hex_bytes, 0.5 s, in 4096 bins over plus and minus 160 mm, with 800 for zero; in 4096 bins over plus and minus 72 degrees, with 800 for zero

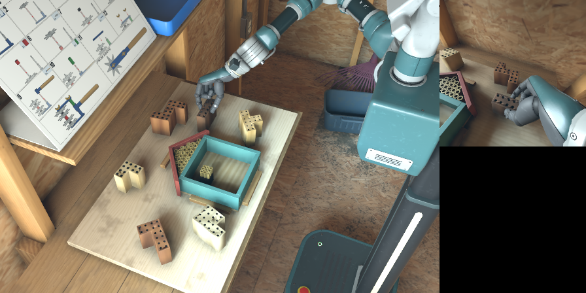R -45 988 1018, -17 89 -43, -93 0 37, 12, tips 15 28 124, 15 66 125, 6 44 69, -10 41 61, -21 40 55. Base. Camera 1077, 0 75 66, 100 1 0

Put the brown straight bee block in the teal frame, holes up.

9E9789573800800800FFF8008008008008008008028017C880380A7D07F580A7D0800800800
